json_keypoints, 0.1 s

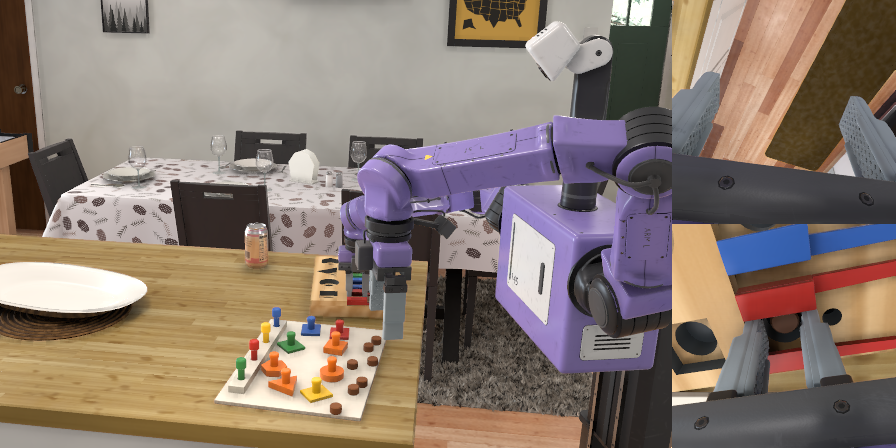R 363 -482 45, 0 0 -100, -99 15 0, 28. L 441 225 304, 0 0 -100, 0 100 0, 94. Base. Camera 659 1235 757, -13 -95 -29, -99 13 2
{"right": {"points": [363.4, -481.7, 164.5, 387.0, -485.8, 44.6, 339.9, -478.7, 44.5]}, "left": {"points": [441.3, 225.1, 423.7, 441.2, 282.2, 303.7, 441.3, 168.2, 303.7]}, "base": [0.0, 0.0, 0.000]}

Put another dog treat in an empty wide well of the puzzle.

{"right": {"points": [363.4, -481.8, 172.4, 387.1, -485.9, 52.4, 340.0, -478.8, 52.3]}, "left": {"points": [440.9, 225.3, 423.8, 440.9, 282.3, 303.8, 441.0, 168.3, 303.8]}, "base": [-0.1, 0.0, 0.000]}
